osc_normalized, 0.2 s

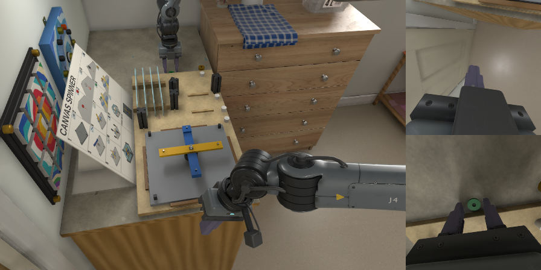R 279 -563 824, 0 -1 -100, -100 1 0, 40. L 291 250 965, 37 0 -93, -93 0 -37, 0. Base. Camera 373 506 1572, -16 -65 -74, -98 19 4

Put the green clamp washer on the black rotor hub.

[-0.001, 0.001, -0.024, 0.000, 0.000, 0.000, 0.14, 0.000, 0.000, 0.000, 0.000, 0.000, 0.000, 1.00, 0.000, 0.000, 0.000]
